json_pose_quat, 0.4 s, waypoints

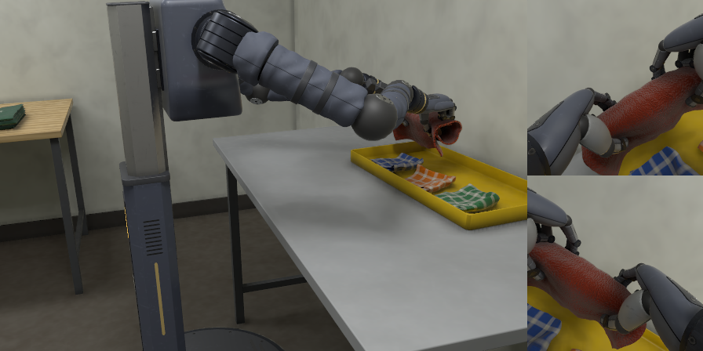R 701 -38 152, 46 23 -86, 86 12 49, 44, tips 16 13 125, 24 73 126, 7 71 125, -10 43 56, -22 42 51. L 698 91 153, 46 -21 -86, -87 8 -48, 44, tips 15 -16 125, 24 -76 125, 6 -74 125, -10 -43 56, -22 -42 51. Base. Camera -187 -1351 530, 26 91 -32, 96 -28 -4
{"right": {"position": [0.701, -0.038, 0.152], "rotation": [0.105, 0.616, 0.742, 0.243], "gripper": 0.044, "thumb": [0.016, 0.013, 0.125], "index": [0.024, 0.073, 0.126], "middle": [0.007, 0.071, 0.125], "ring": [-0.010, 0.043, 0.056], "little": [-0.022, 0.042, 0.051]}, "left": {"position": [0.698, 0.091, 0.153], "rotation": [0.109, -0.634, 0.728, -0.237], "gripper": 0.044, "thumb": [0.015, -0.016, 0.125], "index": [0.024, -0.076, 0.125], "middle": [0.006, -0.074, 0.125], "ring": [-0.010, -0.043, 0.056], "little": [-0.022, -0.042, 0.051]}, "base": [0.000, 0.000, 0.000]}

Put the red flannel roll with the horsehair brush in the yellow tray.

{"right": {"position": [0.770, -0.035, 0.138], "rotation": [0.128, 0.609, 0.738, 0.261], "gripper": 0.030, "thumb": [0.017, 0.038, 0.120], "index": [0.023, 0.062, 0.123], "middle": [0.006, 0.059, 0.121], "ring": [-0.010, 0.043, 0.055], "little": [-0.021, 0.042, 0.051]}, "left": {"position": [0.766, 0.095, 0.138], "rotation": [0.135, -0.629, 0.721, -0.258], "gripper": 0.029, "thumb": [0.016, -0.041, 0.119], "index": [0.023, -0.064, 0.123], "middle": [0.006, -0.064, 0.122], "little": [-0.021, -0.041, 0.052]}}
